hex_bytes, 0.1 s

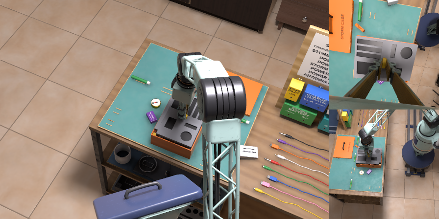R 142 1664 1064, 0 100 0, -40 0 -92, 13. Base. Camera 2612, 3 84 54, 100 -4 0

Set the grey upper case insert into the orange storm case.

800801819800800800FFF800800800
